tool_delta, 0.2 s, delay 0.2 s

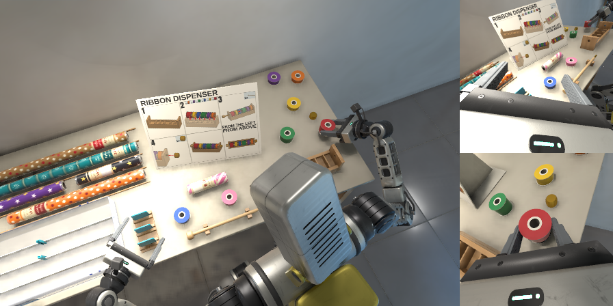R 345 1088 644, -64 63 44, 62 9 78, 56. L -292 942 210, 34 27 90, 82 39 -42, 110. Base. Camera 1145, -3 90 44, 100 4 0

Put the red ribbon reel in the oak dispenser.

R531459484513492548491 L500500500
